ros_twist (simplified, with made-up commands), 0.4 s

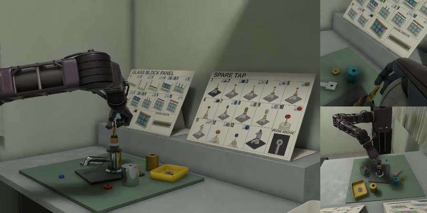R 557 -83 974, -11 32 -94, 95 32 0, 18, tips 14 18 90, 14 61 92, 5 36 62, -8 34 55, -18 33 50. Camera -186 -1143 1202, 67 74 -11, 74 -67 1

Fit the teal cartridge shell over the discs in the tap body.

twist: {linear: {x: -0.001, y: 0.000, z: 0.094}, angular: {x: 0.00, y: 0.00, z: 0.00}}
gripper: {position: 0.019}
thumb: {thumb_x: 0.000, thumb_y: 0.000, thumb_z: 0.000}
index: {index_x: 0.000, index_y: 0.000, index_z: 0.000}
middle: {middle_x: 0.000, middle_y: 0.000, middle_z: 0.000}
ring: {ring_x: 0.000, ring_y: 0.000, ring_z: 0.000}
little: {little_x: 0.000, little_y: 0.000, little_z: 0.000}
